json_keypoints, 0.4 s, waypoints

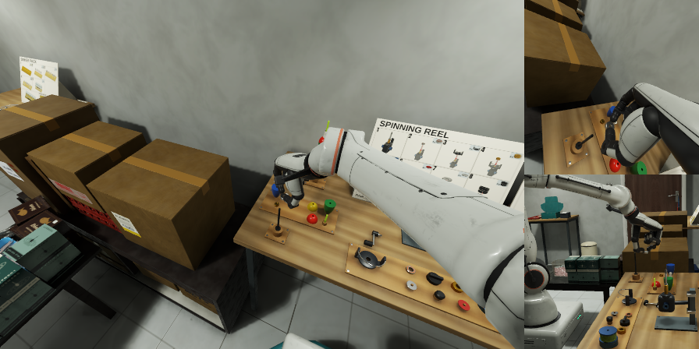R 456 297 128, 0 5 -100, 74 67 3, 5, tips 25 48 154, 26 84 157, 9 63 92, -15 60 81, -31 59 74. Camera 18 190 607, 70 29 -66, 39 -92 0
{"arm": {"points": [456.5, 290.9, 248.2, 447.0, 288.6, 128.0, 465.5, 305.2, 128.7], "thumb": [24.6, 47.6, 154.5], "index": [25.7, 84.5, 156.8], "middle": [8.9, 63.0, 91.6], "ring": [-14.6, 59.8, 81.5], "little": [-31.1, 59.0, 73.8]}}

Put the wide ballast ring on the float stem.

{"arm": {"points": [431.3, 293.6, 258.0, 422.9, 289.4, 137.9, 430.7, 308.4, 138.5], "thumb": [25.3, 52.5, 152.7], "index": [26.4, 80.5, 154.9], "middle": [8.8, 62.7, 92.4], "ring": [-14.4, 59.5, 81.6], "little": [-30.6, 58.9, 73.7]}}
